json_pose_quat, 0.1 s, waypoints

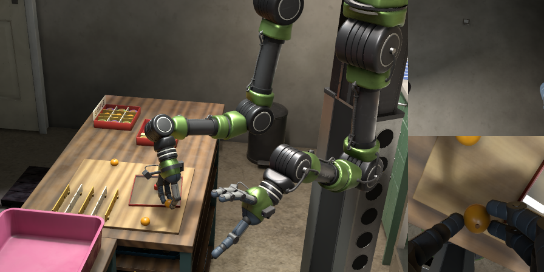R 470 -114 68, 0 0 -100, 13 -99 0, 21, tips 0 -20 145, 12 19 146, -12 18 147. L 531 385 333, 94 34 0, 0 0 -100, 126, tips 0 75 145, 12 -74 147, -12 -74 147. Base. Camera 945 1251 1023, -35 -82 -45, -92 38 3
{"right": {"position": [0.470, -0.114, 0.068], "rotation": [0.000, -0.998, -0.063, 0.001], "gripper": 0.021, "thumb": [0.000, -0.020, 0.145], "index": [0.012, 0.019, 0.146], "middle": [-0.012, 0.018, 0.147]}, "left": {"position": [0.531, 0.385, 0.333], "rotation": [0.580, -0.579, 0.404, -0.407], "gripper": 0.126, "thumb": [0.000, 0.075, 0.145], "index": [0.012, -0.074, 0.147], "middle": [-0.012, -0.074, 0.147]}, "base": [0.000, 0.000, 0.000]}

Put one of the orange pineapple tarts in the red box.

{"right": {"position": [0.440, -0.211, 0.076], "rotation": [-0.003, -0.995, 0.096, 0.002], "gripper": 0.007, "thumb": [0.000, -0.016, 0.144], "index": [0.012, 0.017, 0.146], "middle": [-0.012, 0.015, 0.146]}, "left": {"position": [0.531, 0.384, 0.334], "rotation": [0.579, -0.578, 0.408, -0.405]}}
